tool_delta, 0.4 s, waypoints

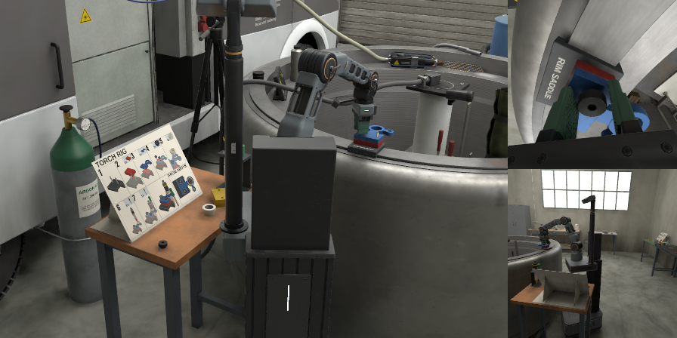R 406 831 2107, 1 100 0, -12 0 99, 37. Base. Camera 1949, 1 43 90, 100 -1 0

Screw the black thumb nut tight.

R500500500499500437463 B500500500
